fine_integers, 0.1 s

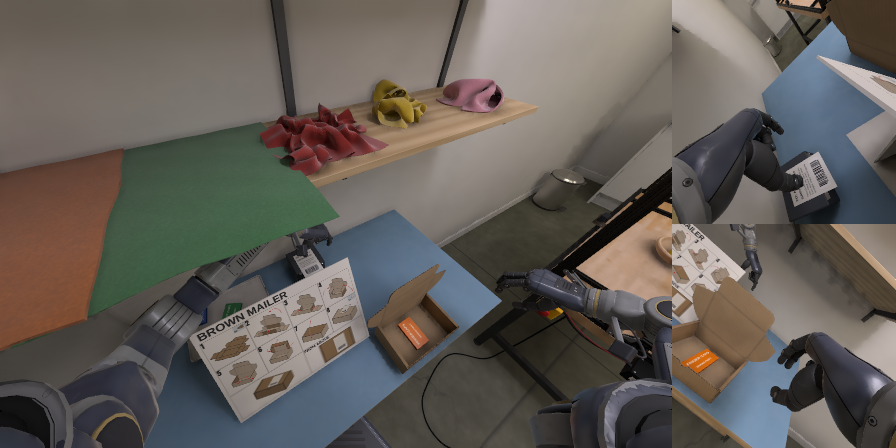R 390 -451 1049, 28 26 -93, 69 62 38, 36, tips 14 21 124, 23 72 125, 7 72 125, -10 40 66, -21 39 59. L 587 61 1001, 9 5 -99, -52 85 -1, 49, tips 15 -3 125, 14 -90 126, 6 -43 74, -10 -41 66, -22 -39 59. Base. Head 0 45. Camera 115 -2 1592, 70 0 -71, 0 -100 0
39019,-45077,104884,11911,26915,5299,3602,1450,2113,12392,2341,7204,12505,661,7228,12509,-975,4014,6582,-2126,3854,5932,58693,6050,100055,-8201,29259,294,4916,1522,-273,12462,1450,-9031,12551,647,-4346,7410,-980,-4055,6638,-2156,-3946,5929,0,0,0,-16,7864

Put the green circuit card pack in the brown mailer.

39062,-45101,104866,11913,26917,5302,3566,1462,2100,12385,2337,7202,12505,665,7234,12506,-981,4002,6533,-2063,3869,5896,57390,11133,100591,-8429,30083,116,4940,1528,-279,12464,1452,-9047,12550,649,-4346,7419,-981,-4058,6652,-2135,-3942,5899,-2,-11,-2,-37,7859
